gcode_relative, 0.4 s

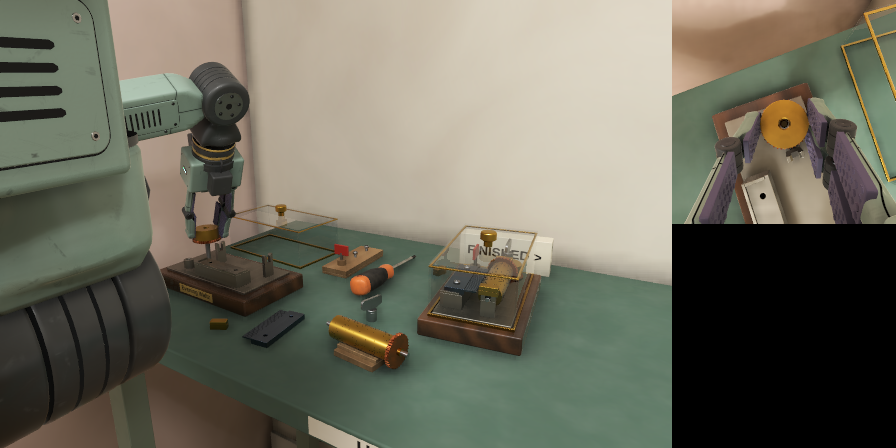R 682 309 914, 22 41 -88, 88 -47 0, 40. Base. Camera 80 -282 1143, 84 47 -28, 48 -88 -3

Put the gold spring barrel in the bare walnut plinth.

G91 G1 X0.4 Y0.0 Z-25.0 A0.0 B0.0 C0.0 S31.1
